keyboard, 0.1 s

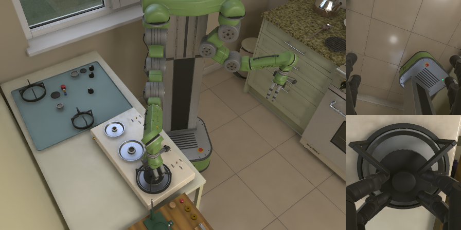R -52 1306 784, 0 100 -1, 62 -1 -78, 40, tips 17 -27 145, 18 29 146, -18 29 146, -18 -29 146. L 671 1325 1373, 0 100 1, -61 0 -79, 126, tips 18 74 147, 18 -74 147, -18 -74 147, -18 74 147. Base. Camera 2235, 2 75 66, 100 -3 0

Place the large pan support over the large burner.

R> f2 s1 x15 thumb 1 -8 6 index 2 10 10 middle 2 10 10 ring 2 -9 10
